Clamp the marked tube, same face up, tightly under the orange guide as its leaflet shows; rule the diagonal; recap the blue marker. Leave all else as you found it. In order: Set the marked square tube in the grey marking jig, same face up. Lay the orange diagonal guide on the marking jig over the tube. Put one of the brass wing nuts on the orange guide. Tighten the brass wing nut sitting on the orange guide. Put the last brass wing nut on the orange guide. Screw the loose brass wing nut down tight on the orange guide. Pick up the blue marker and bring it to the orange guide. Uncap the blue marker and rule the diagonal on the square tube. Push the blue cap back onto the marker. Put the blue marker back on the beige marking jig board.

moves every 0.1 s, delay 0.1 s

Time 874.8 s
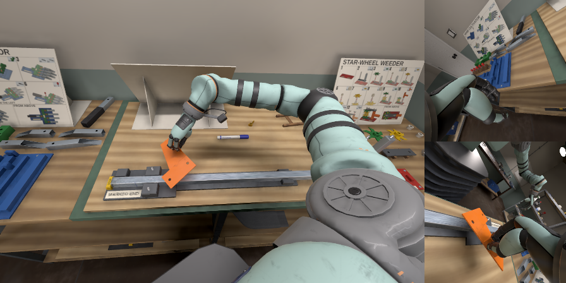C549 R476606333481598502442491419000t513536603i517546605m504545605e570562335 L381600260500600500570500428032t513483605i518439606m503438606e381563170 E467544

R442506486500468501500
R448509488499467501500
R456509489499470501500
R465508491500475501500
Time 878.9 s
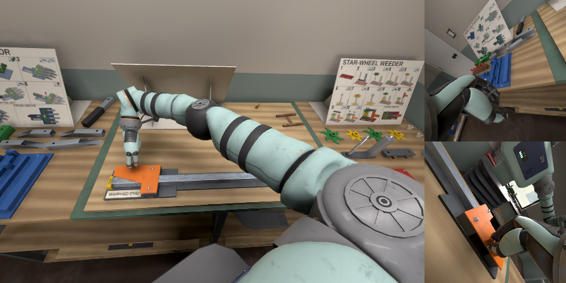C549 R443621327486596478521481404000t514535603i518545605m502545605e500564321 L382600260500600500570500428032t513483605i518439606m503438606e381563171 E467544

Rt499476504i499526503m505487471
Rt499464502i498534501m502489463
R502498500t498460499i497536498m502493466
R503497503t500472496i496523495m502493474
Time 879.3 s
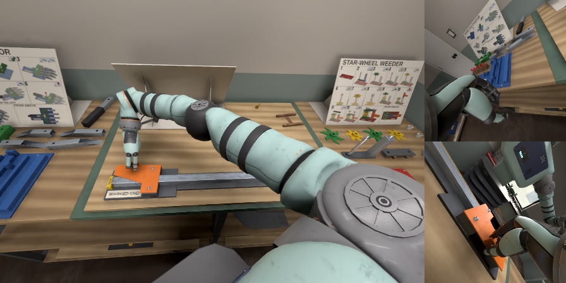C548 R443621326486597478521481404023t512519607i517565609m503543592e500565321 L382600260500600500570500428032t513483605i518439606m503438606e381563171 E467544

Rt501483496i498514496m500499486
Rt501492498
hold
hold
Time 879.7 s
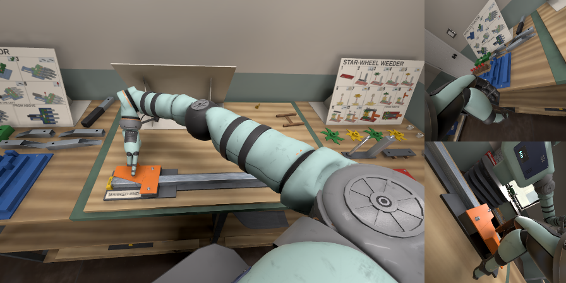C549 R443621326486597478520481404057t513491604i513584605m505537564e500564320 L382600260500600500570500428032t513483605i518439606m503438606e381563170 E467544

R503486498t500501500i499500500
R506476500500501500500t500507501i499494500
R520477502500509499500t500512501i499489500
R535483504500518498500t500515501i500490500
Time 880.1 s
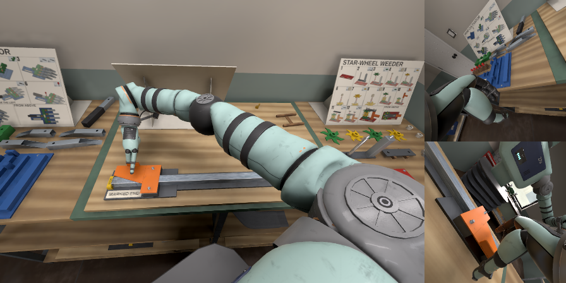C549 R443617327486597479520482404058t513490603i513584605m505536563e504561324 L382600260500600500570500428032t513483605i518439606m503438606e381563171 E467544

R548487507500526498500t500513500i500490499
R557491509500531497500t500512500i500489500
R560493509500533497500t500513500i500489500
R559494509500533497500t500512500i500488500
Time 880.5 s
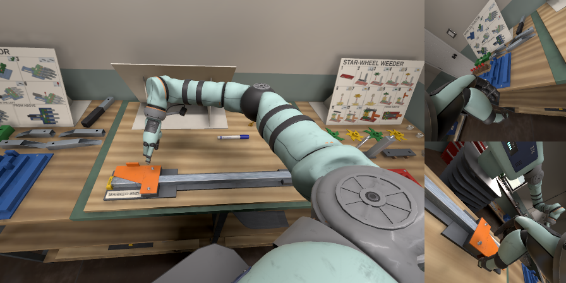C549 R462611330483598487484484403033t513507604i512570605m505536563e539562338 L382600260500600500570500428032t513483605i518439606m503438606e381563170 E467544

R559495509500532496500t500510500i500495500
R559496509500532496500t500507500i500494500
R559497510501533496500t500501499i501495499
R559497509500533496500t501514496i502481495m500500498
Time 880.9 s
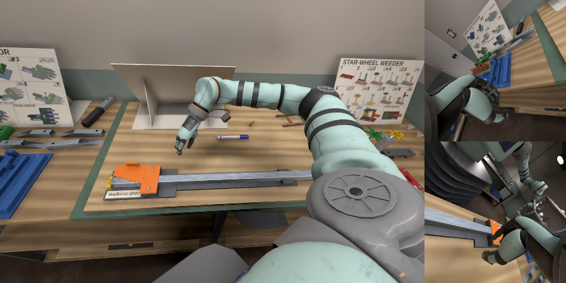C549 R487609335484599497438488422016t513519605i513560605m505536562e575559334 L382600260500600500570500428032t513483605i518439606m503438606e381563170 E467544

R558498509499532497500t500502500i500498500m500501500
R557499510498532497500t501514497i501488497m500500499
R557501510497532497500t499495502i499508502m500500501
R557501510497532497500
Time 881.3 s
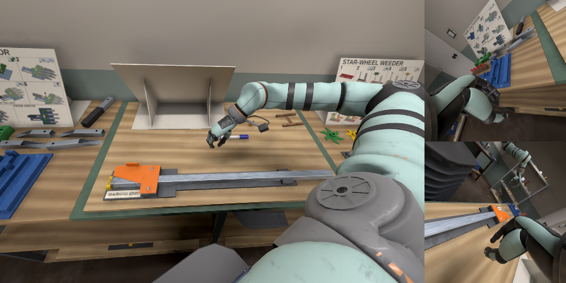C549 R512608340489599504408491462005t513526603i513551604m505537562e600545319 L381600260500600500570500428032t513483605i518439606m503438606e380563170 E467544

R558502511497532497500
R558502511497532497500
R557502510497532497500t500499500
R556502510498531497500
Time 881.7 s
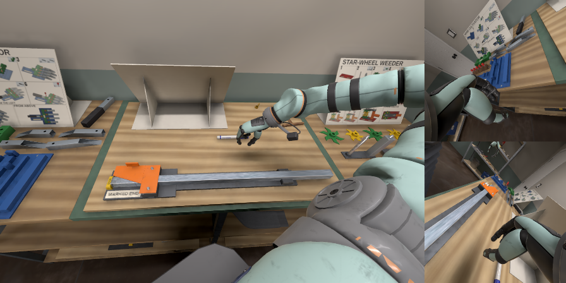C549 R538610346495600503401495511011t512522605i513556605m505536562e606524305 L381600260500600500570500428032t513483605i518439606m503438606e380563171 E467544

R550501509498527497500
R540501506498522498500
R523500503499513499500
hold
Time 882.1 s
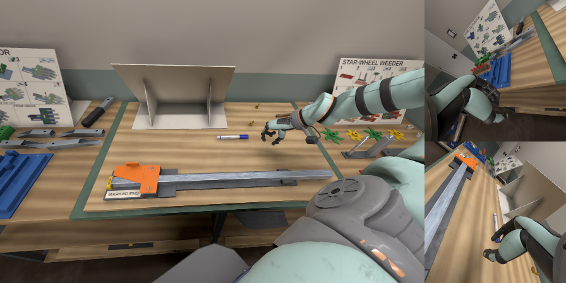C549 R559611350499600500413499550011t512522604i513556605m505536562e606515297 L381600260500600500570500428032t513483605i518439606m503438606e380563171 E467544

hold
hold
hold
hold
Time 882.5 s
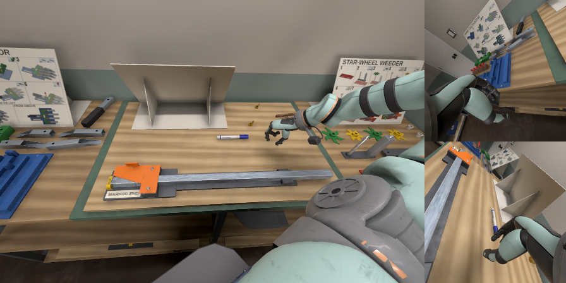C549 R561611350500600500415500553011t512522604i513556605m505536562e606514297 L381600260500600500570500428032t513483605i518439606m503438606e380563171 E467544

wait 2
R499498500
R498498504502501500500
R497497513505501501500
R495495525509502502500
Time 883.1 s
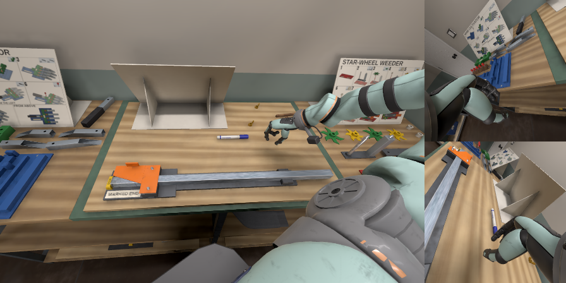C549 R560611351500600501415499553011t512522604i513556605m505536562e606515297 L381600260500600500570500428032t513483605i518439606m503438606e380563171 E467544

R494493535512503502500e501511511
R494492543515505502500e500513514
R496491549516508501500e500518515
R499491553516510499500
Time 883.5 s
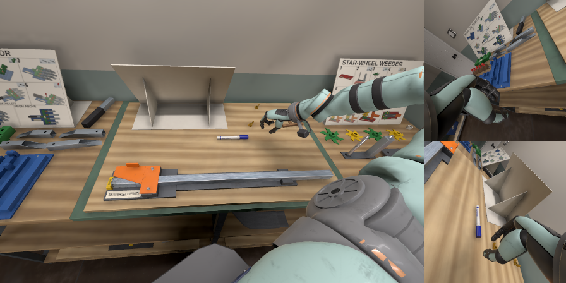C548 R557609367497598518418487556012t512522604i513556605m505536562e606520302 L381601261500600500570500428032t513483605i518439606m503438606e380564171 E467544

R503492553514512497500
R506495550510514495500
R509500543505514494500
R509506533499512495500e497530516
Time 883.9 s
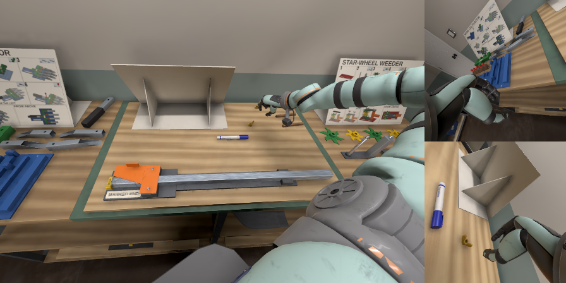C548 R559607390505593536428478566012t512522604i513556605m505536562e606530308 L381600260500600500570500428032t513483605i518439606m503438606e380564171 E467544

R508510524494510496500e497530513
R505515513489507497500e496532512
R499517504487503500500e495531511
R495516498486499503500e495525508
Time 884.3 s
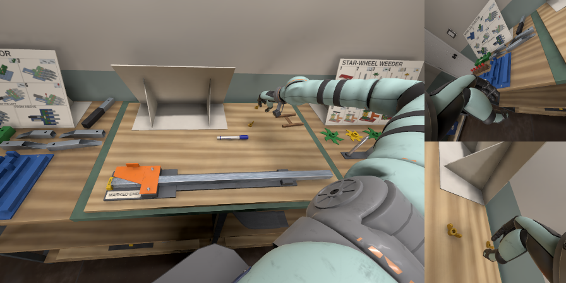C548 R562612401515595526438489578012t512522604i513556605m505536562e604543314 L381601260500600500570500428032t513483605i518439606m503438606e380564171 E467544

R490514494486496506500e495523506
R488510492488494507500
R488507492491494507500
R490503494494495507500
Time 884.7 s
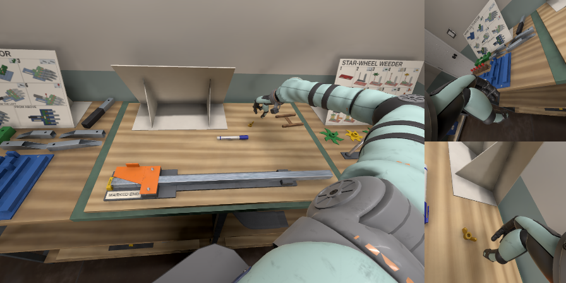C548 R558619398508599506434500575012t512522604i513556605m505536562e602553317 L381601260500600500570500428032t513483605i518439606m503438606e380564171 E467544

R493501496496496505500
R496500497498498503500
R499498498500499501500
R500498499
